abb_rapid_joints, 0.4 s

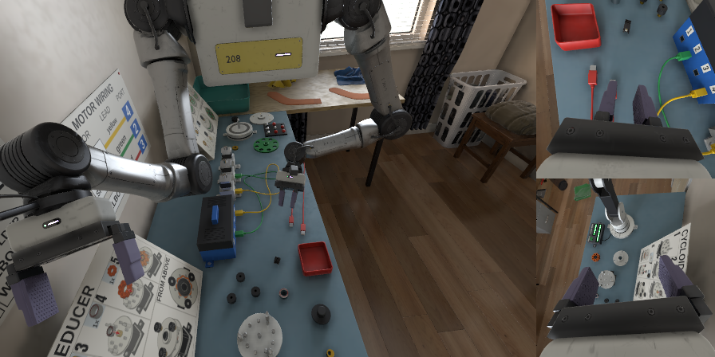R joints 30 -5 15 112 16 -99 158, 592 -253 1187, 70 28 -66, 30 -95 -9, 94. L joints 0 33 -90 111 -54 -66 -93, 172 52 848, 74 -28 -61, -35 -94 0, 28. Torso joints 525. Base. Camera 758 -35 1480, -75 4 -66, 10 99 -5
T_ROB_R: MoveAbsJ [29.9,-4.9,15.3,112.3,15.6,-99.2,157.7], vmax, fine, tool0;
T_ROB_R: g_MoveTo 94.0;
T_ROB_L: MoveAbsJ [0.3,33.0,-89.8,111.0,-53.6,-66.1,-92.9], vmax, fine, tool0;
T_ROB_L: g_MoveTo 27.9;
Set_torso [525.3];
Set_base [0.0,0.0,0.0];

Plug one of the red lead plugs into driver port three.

T_ROB_L: MoveAbsJ [-2.6,32.4,-87.0,109.8,-55.2,-70.8,-88.3], vmax, fine, tool0;
Set_base [-0.1,0.0,0.0];
